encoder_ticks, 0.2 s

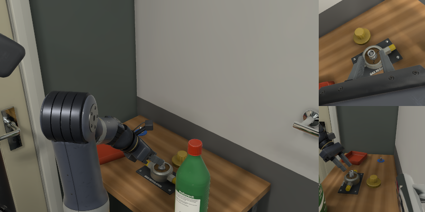R joints -28 0 122 -56 42 -90, 416 49 92, 64 -29 -71, -41 -91 0, 38. Torso joints 435. Camera -360 -497 809, 72 50 -48, 57 -82 1
1731,2052,3433,1411,2526,1026,38,435

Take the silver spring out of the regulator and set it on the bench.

1740,2068,3433,1396,2511,1040,38,435
